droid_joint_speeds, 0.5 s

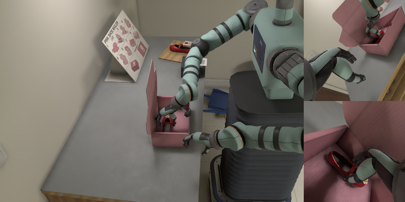R joints 75 -1 -77 68 60 -97 120, 477 144 40, 0 0 -100, 100 -4 0, 49, tips 13 9 105, 18 70 105, 4 70 105. L joints -43 93 20 128 72 -17 18, 359 368 137, 23 -11 -97, -87 41 -26, 50, tips 13 -8 104, 17 -71 106, 4 -71 105. Torso joints 295. Base. Camera 407 1034 937, 11 -76 -64, -99 -7 -8

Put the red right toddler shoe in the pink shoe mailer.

[0.03, 0.45, 0.17, 0.84, 0.33, -0.47, 0.15, 0.15, 0.000, -0.019, 0.000, 0.000, 0.021, 0.000, 0.000, 0.020, 0.000, 0.01, 0.00, 0.00, 0.00, -0.01, -0.01, 0.01, 0.37, 0.000, 0.000, 0.000, 0.000, 0.000, 0.000, 0.000, 0.000, 0.000, 0.000, 0.000, 0.000, 0.000]
